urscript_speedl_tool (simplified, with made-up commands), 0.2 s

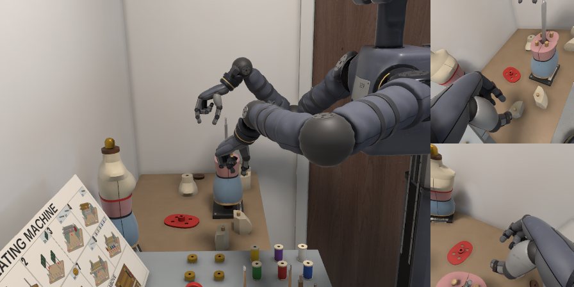R -41 346 1425, -13 96 -26, -99 -10 11, 23, tips 15 21 125, 15 73 126, 7 44 75, -10 40 66, -21 39 59. L 50 418 1110, 15 97 20, 81 0 -59, 10, tips 14 -29 124, 15 -66 126, 6 -44 74, -10 -40 66, -21 -39 60. Base. Camera 680, -1 29 96, 100 3 0

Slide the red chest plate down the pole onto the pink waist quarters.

right: speedl(in_tool([0.096, 0.117, 0.034, -0.17, 0.01, 0.72]), a=5)
right: rq_move(194)
right: set_thumb([0.000, 0.000, 0.000])
right: set_index([0.000, 0.000, 0.000])
right: set_middle([0.000, 0.000, 0.000])
right: set_ring([0.000, 0.000, 0.000])
right: set_little([0.000, 0.000, 0.000])
left: speedl(in_tool([0.000, 0.000, 0.000, 0.00, 0.00, 0.00]), a=5)
left: rq_move(227)
left: set_thumb([0.000, 0.000, 0.000])
left: set_index([0.000, 0.000, 0.000])
left: set_middle([0.000, 0.000, 0.000])
left: set_ring([0.000, 0.000, 0.000])
left: set_little([0.000, 0.000, 0.000])
set_base([0.000, 0.000, 0.00])
